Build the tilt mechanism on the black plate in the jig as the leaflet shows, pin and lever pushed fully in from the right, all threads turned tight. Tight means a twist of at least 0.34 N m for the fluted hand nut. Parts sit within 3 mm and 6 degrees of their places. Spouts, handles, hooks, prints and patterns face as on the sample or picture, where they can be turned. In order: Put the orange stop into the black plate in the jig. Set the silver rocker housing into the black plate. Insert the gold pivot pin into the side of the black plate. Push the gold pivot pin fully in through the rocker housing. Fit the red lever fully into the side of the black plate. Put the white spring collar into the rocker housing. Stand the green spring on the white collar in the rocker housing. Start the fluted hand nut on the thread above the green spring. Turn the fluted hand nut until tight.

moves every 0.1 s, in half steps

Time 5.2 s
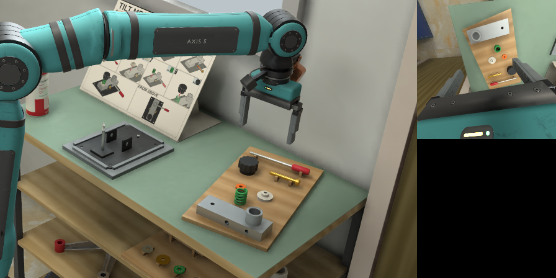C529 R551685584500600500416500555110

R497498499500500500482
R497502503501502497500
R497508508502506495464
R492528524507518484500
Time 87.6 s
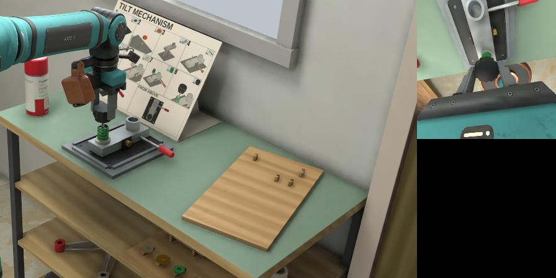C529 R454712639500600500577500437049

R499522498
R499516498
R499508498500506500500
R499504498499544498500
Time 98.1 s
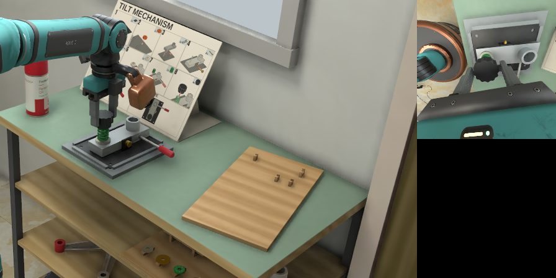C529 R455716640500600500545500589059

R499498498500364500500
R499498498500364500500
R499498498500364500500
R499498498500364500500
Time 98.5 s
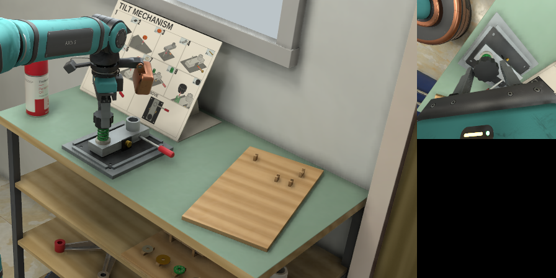C529 R454716640501600499465501594059

R499498498501364502500
R499498498501364502500
R499498498501364502500
R499498498500362500500
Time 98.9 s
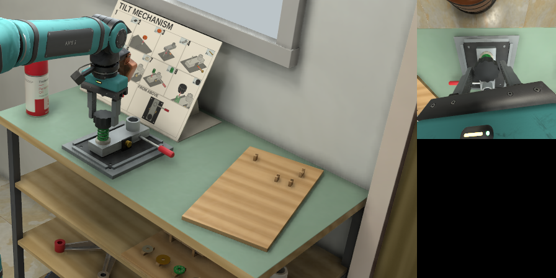C529 R454716640500600500408500539059

R499498498500362500500
R499498498500364500500
R499498498500364500500
R499498498500364500500
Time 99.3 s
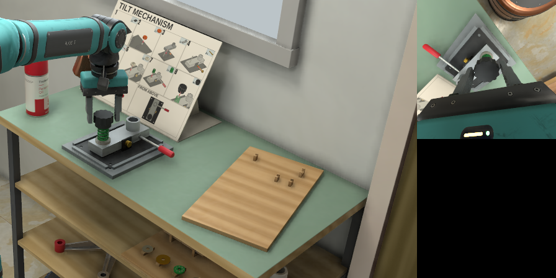C529 R454716640501600500409501458059

R499498498500364500500
R499498498498364501500
R501498497498364501500
R499498498498364501500
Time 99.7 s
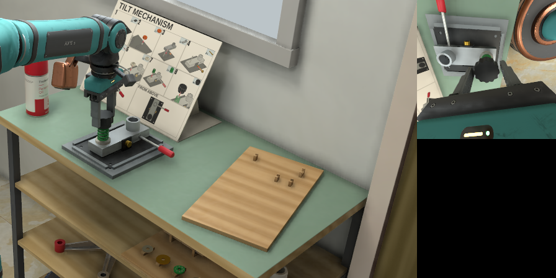C529 R455716639501600500468500405059

R499498498500368500496
R499498498500404500500
R499498498500450500496
hold
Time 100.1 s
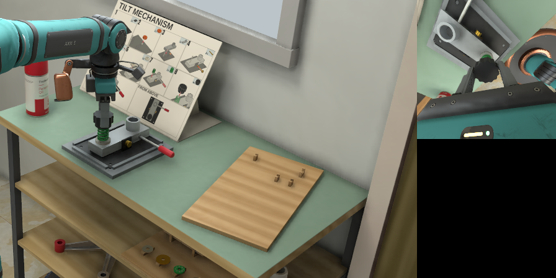C529 R455716639501600500520500402051

R499498498500500500496
R499498498500500500500
R499498498500500500496
hold
R499498498500506500496
R499498498500542500500
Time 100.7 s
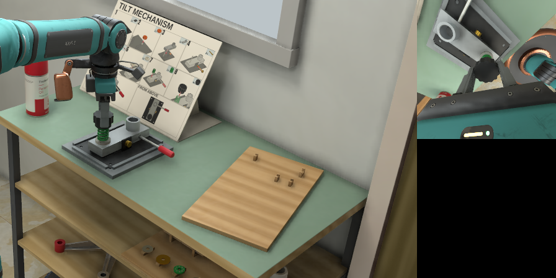C529 R454716639501600500519500402049

R499498498500584500500
R499498498500620500500
R499498498500632500500
R499498498500634500500
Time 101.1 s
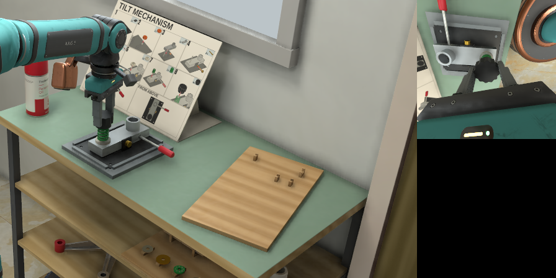C529 R454716639501600500453500412049

R499498498500634500500
R499498498502634499500
R499498498502636499500
R500498500502636499500
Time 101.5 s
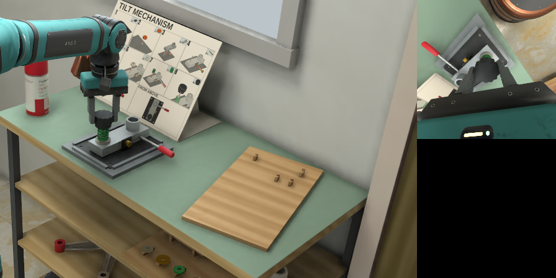C529 R454716639500600500404500474049

R500498500502636499500
R500498500502634499500
R500498500502634499500
R502498499502634499500
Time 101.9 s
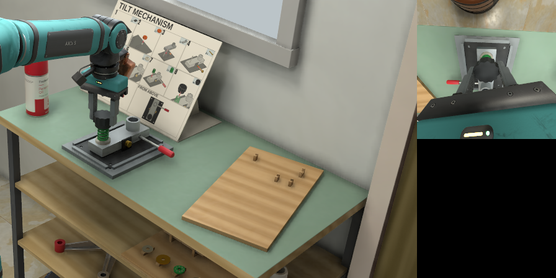C529 R454716639500600500414500552049

R502498499501636497500
R502498499501636497500
R502498499501634497500
R502498499501634497500
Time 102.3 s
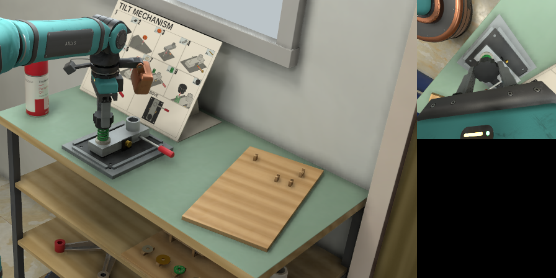C529 R454716639500600500479500598049

R502498499501634497500
R502498499499636498500
R501498497499636498500
R501498497499634498500
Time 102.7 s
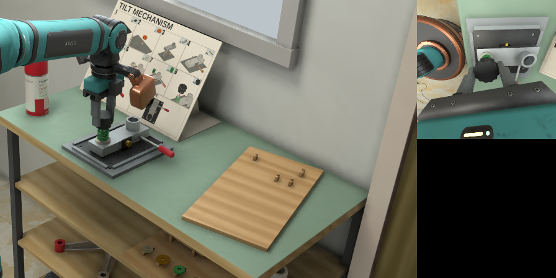C529 R454716640500600500557500582049

R501498497499634498500
R501498497499634498500
R501498497499636498500
R501498497499634498500
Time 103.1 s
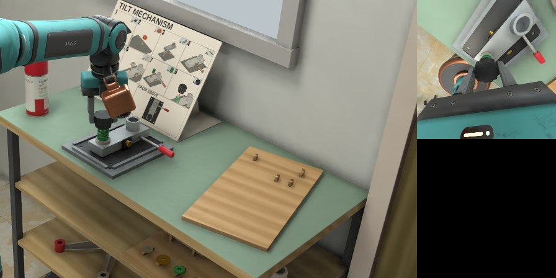C529 R454716640500600500599500516049

R501498497499602498500
R501498497499558498500
hold
hold
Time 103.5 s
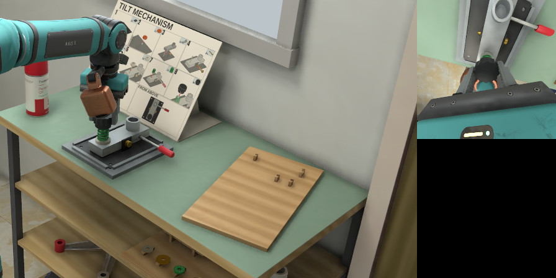C529 R454716640500600500598500480049

hold
R501498497499454498510
R501498497499408498500
R501498497499370498500
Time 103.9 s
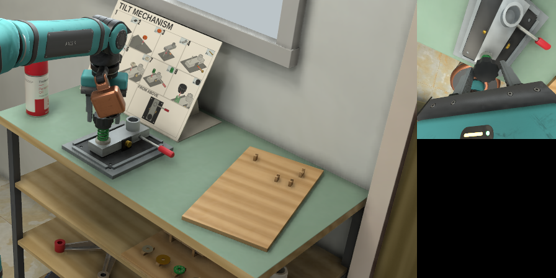C529 R455716639500600500599500512059

R499498498500362500500
R499498498500360500500
R499498498500360500500
R499498498499362498500
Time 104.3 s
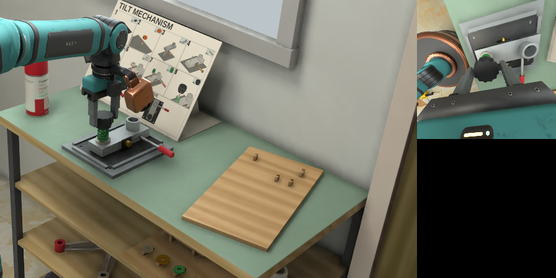C529 R455716639500600500558500582059

R497496499499362498500
R497496499500362500500
R499498498500362500500
R501498497500362500500
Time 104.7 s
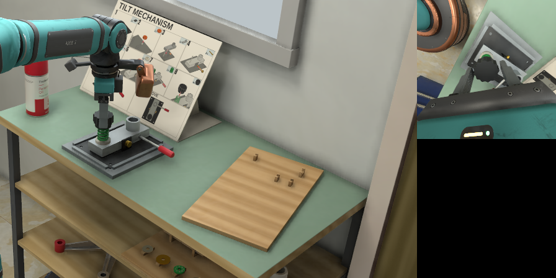C529 R455716640500600500478500598059

R499498498500362500500
R499498498500362500500
R499498498500362500500
R499498498500362500500
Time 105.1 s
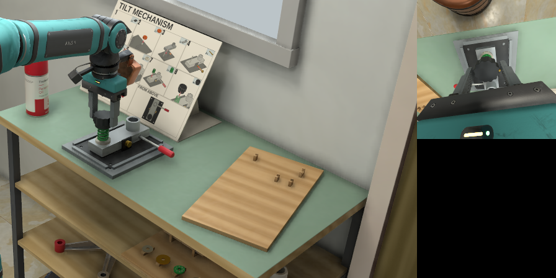C529 R455716640501600500413501550059

R499498498501362502500
R499498498501362502500
R499498498500362500500
R499498498500362500500
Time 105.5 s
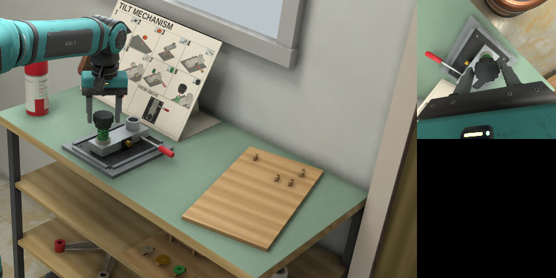C529 R455716640501600500402501479059

R499498498500362500500
R499498498498362501500
R499498498498362501500
R499498498498362501500
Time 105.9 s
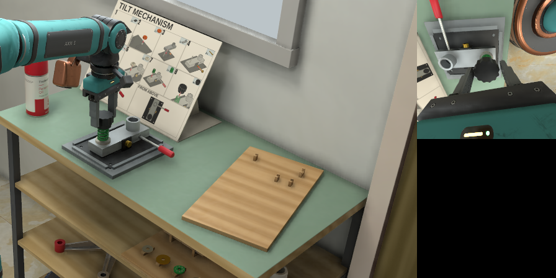C529 R454716639501600500459500409059

R499498498500362500500
R499498498500364500496
R499498498500398500500
hold
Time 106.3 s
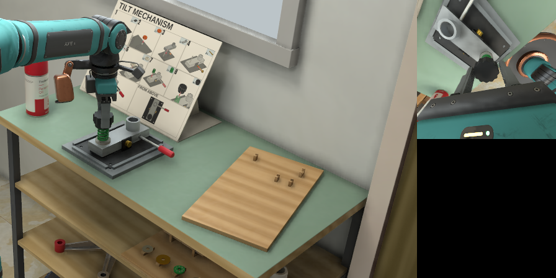C529 R454716639500600500526500403055

R499498498500482500496
hold
R499498498500500500496
hold
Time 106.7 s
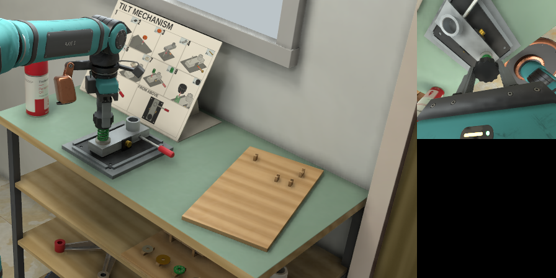C529 R454716639500600500534500406049

R499498498500502500496
hold
R499498498500500500496
R499498498500502500500
R499498498500536500500
R499498498500580500500
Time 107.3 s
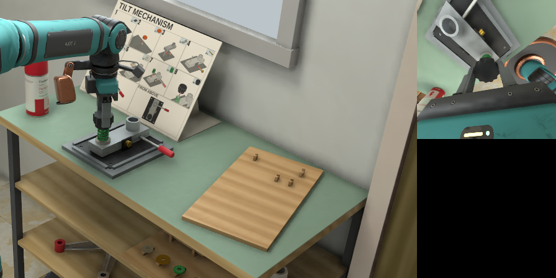C529 R454716639500600500529500404049

R499498498500618500500
R499498498500632500500
R499498498500636500500
R499498498500636500500
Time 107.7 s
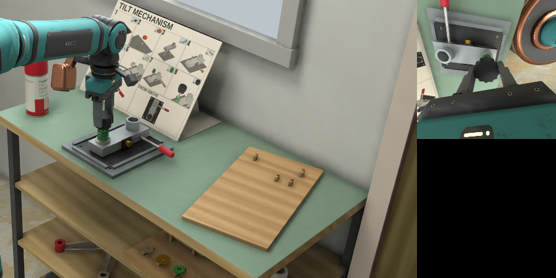C529 R454716639501600500467500406049

R499498498500634500500
R499498498500634500500
R499498498500634500500
R499498498502636499500
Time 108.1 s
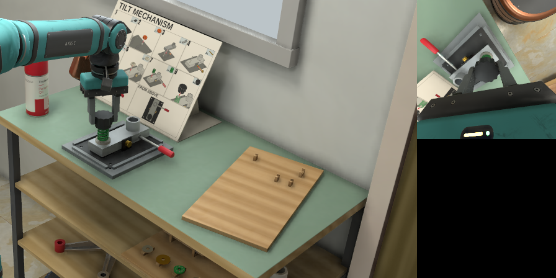C529 R454716639500600500405500469049

R499498498502636499500
R501498497502636499500
R501498497502634499500
R501498497502634499500
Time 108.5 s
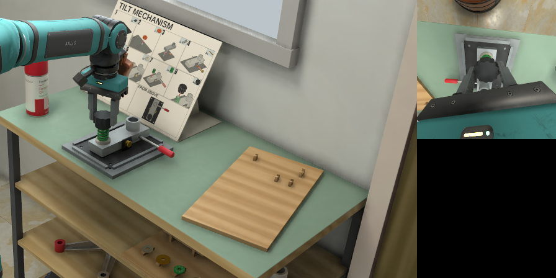C529 R454717639500600500412500548049

R501498497502634499500
R501498497502636499500
R501498497501636497500
R501498497501636497500
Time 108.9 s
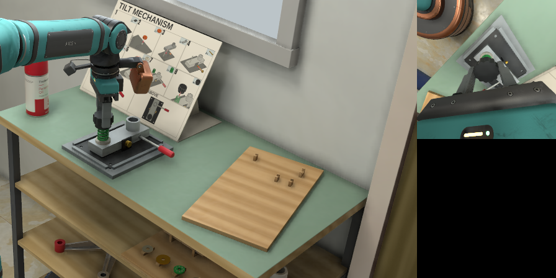C529 R454717639500600500474500597049

R501498497501634497500
R501498497499634498500
R501498497499634498500
R501498497499636498500
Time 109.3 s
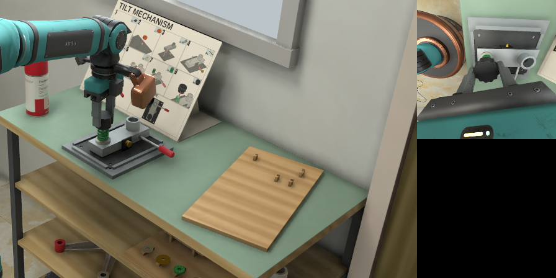C529 R454717639500600500543500590049

R501498497499636498500
R501498497499634498500
R501498497499606498500
R501498497499562498500
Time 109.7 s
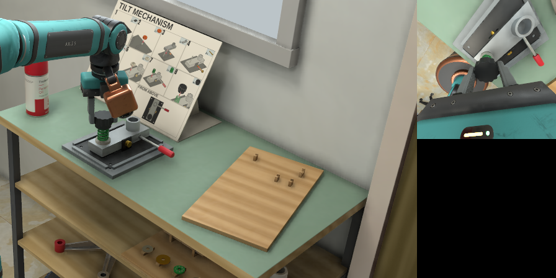C529 R454717640500600500595500531049

hold
hold
R501498497499500498500
R501498497499500498510
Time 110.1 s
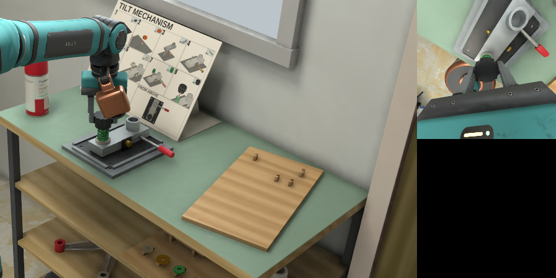C529 R454717640500600500599500513049

R501498497499472498500
R499498498499426498500
R499498498500386500500
R499496498500368500500
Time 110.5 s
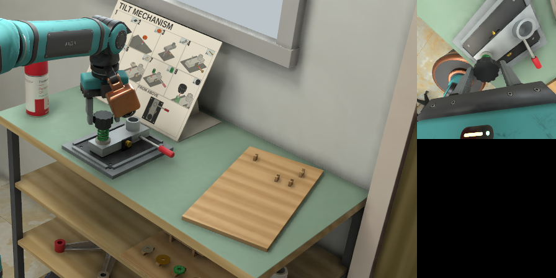C529 R454717639500600500589500546059

R499498498500364500500
R499498498500364500500
R499498498500364500500
R499498498500364500500
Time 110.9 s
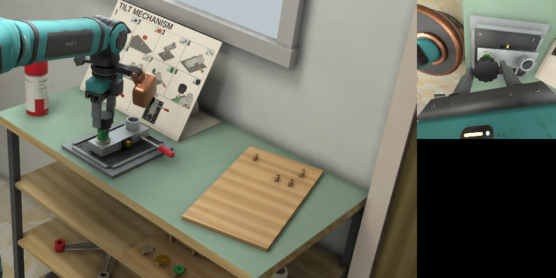C529 R455717639500600500537500593059

R499498498500364500500
R499498498500364500500
R499498498500364500500
R499498498502364499500
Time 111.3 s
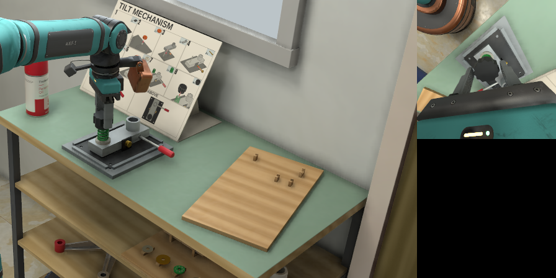C529 R455717639500600499449501586059

R499498498502362499500
R499498498500364500500
R499498498500364500500
R499498498498364501500
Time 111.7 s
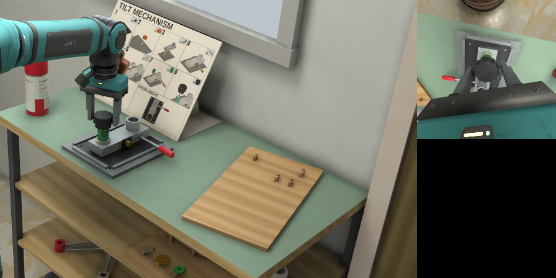C529 R454717639501600500402501521059

R499498498500364500500
R499496498498364501500
R499498498501364502500
R499498498498364501500
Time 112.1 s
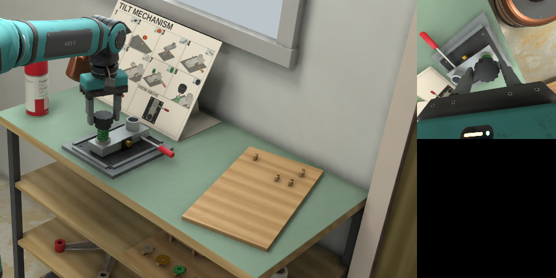C529 R454717639501600500413501451059

R499498498500364500500
R499498498500364500500
R499498498498364501500
R499498498498388501496
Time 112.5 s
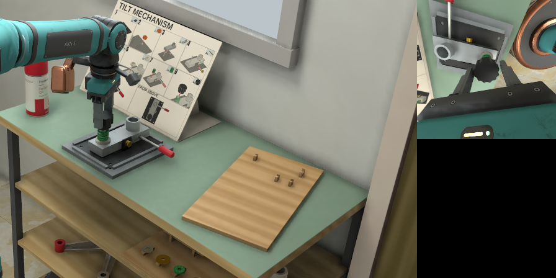C529 R454717639501600500486501401059

R499498498498432501500
R499498498500472500500
R499498498500494500496
hold
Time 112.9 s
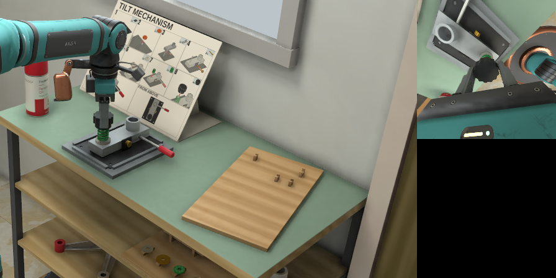C529 R454717639500600500517500401051

R499498498500502500496
hold
R501498497500502500496
R499498498500500500500
R499498498500500500496
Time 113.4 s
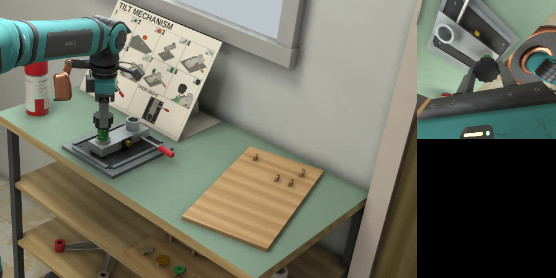C529 R454717639500600500516500401049

R499498498500524500500
R499498498500566500500
R501498497500608500500
R501498497500628500500
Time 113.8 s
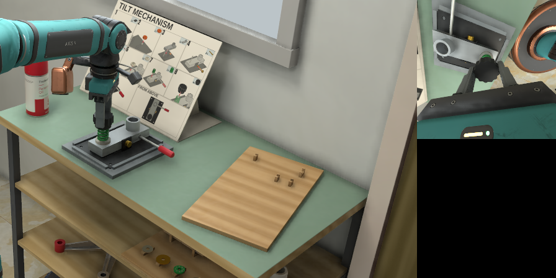C529 R454717639500600500476500403049

R501498497500634500500
R499498498502634499500
R499498498502634499500
R499498498502634499500
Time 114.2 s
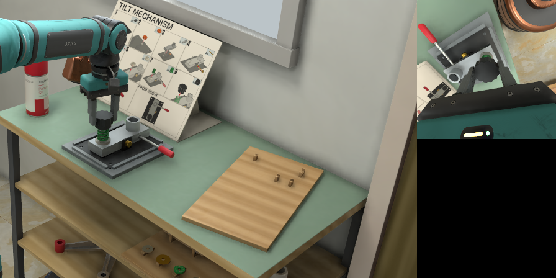C529 R454717639500600500413500450049

R501498497502634499500
R501498497502634499500
R501498497502634499500
R501498497501634497500
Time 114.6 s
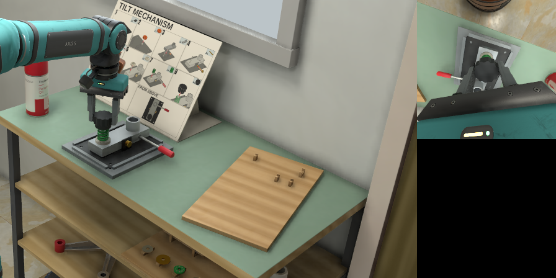C529 R454717639500600500402500519049

R501498497501634497500
R501498497499632498500
R501498497499632498500
R501498497499634498500
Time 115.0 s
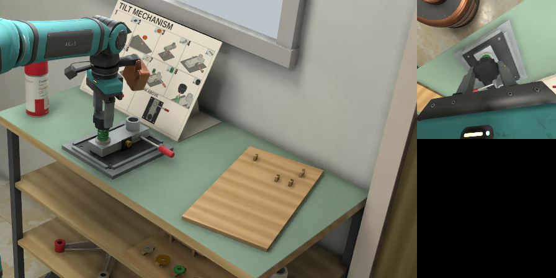C529 R454717639500600500454500589049

R501498497499634498500
R501498497499634498500
R501498497499634498500
R501498497499634498500
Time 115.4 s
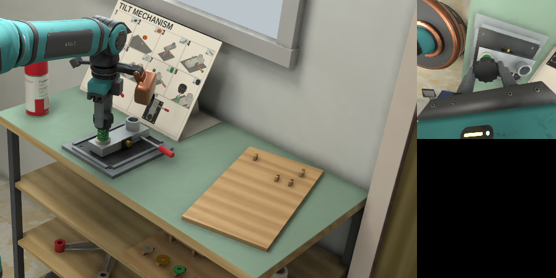C529 R454717639500600500532500595049

R501498497499634498500
R501498497499634498500
R501498497500634500500
R501498497500634500500
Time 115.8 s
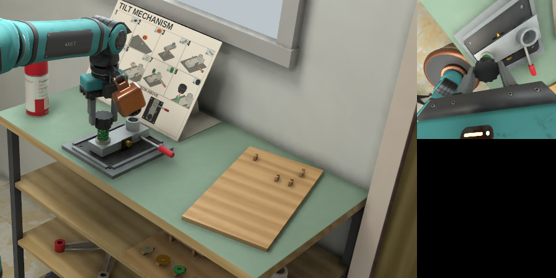C529 R454717640500600500591500542049

R501498497500634500500
R501498497500616500500
R501498497500576500500
hold
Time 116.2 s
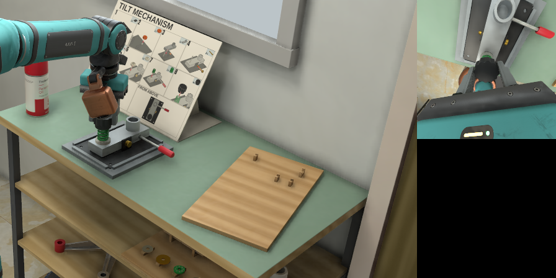C529 R454717640500600500598500482049

hold
hold
R501498497500454500510
R501498497500408500500
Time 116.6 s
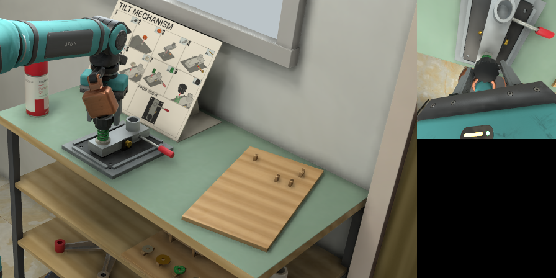C529 R454717639500600500599500484059

R499498498500372500500
R499496498499366498500
R499496498499366498500
R499498498500366500500
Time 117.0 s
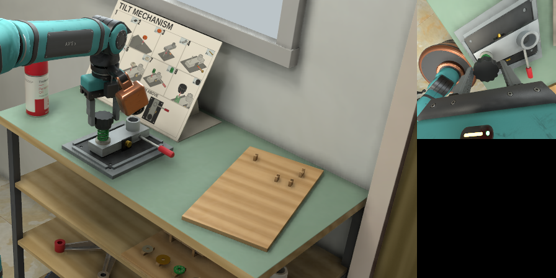C529 R455717639501600500575500566059

R499498498500364500500
R499498498500364500500
R499498498500364500500
R499498498500366500500
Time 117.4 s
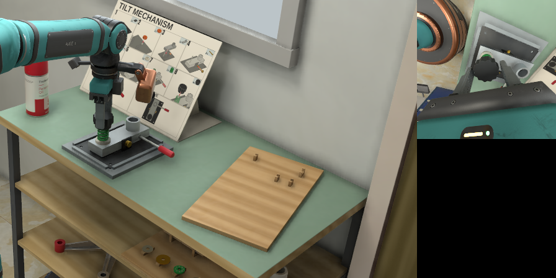C529 R455717639500600500503500600059

R499498498500366500500
R499498498500366500500
R499498498500366500500
R499498498500366500500
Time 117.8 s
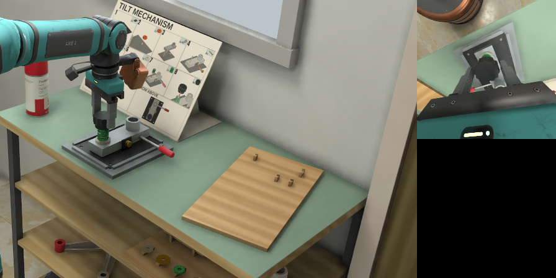C529 R455717639501600499430501571059

R499498498500364500500
R499498498501364502500
R499498498501364502500
R499498498501374502496
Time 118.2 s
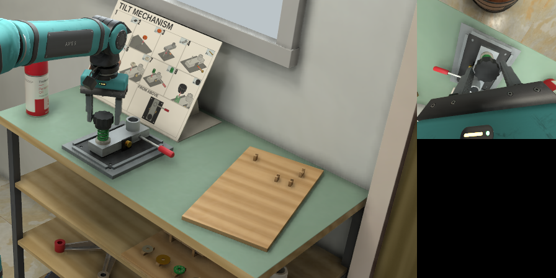C529 R455717639500600500400500498058

R499498498500410500500
R499498498500454500496
hold
R499498498500500500496
